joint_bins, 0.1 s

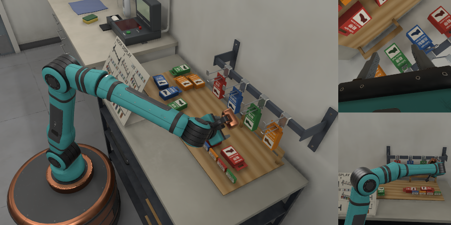R joints 69 11 90 59 70 -58, 503 -651 211, 84 6 -54, 23 86 45, 72. Base. Camera -208 -1056 1031, 51 51 -69, 72 -69 3

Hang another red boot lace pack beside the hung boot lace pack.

125 128 126 112 129 103 167 128 128 128
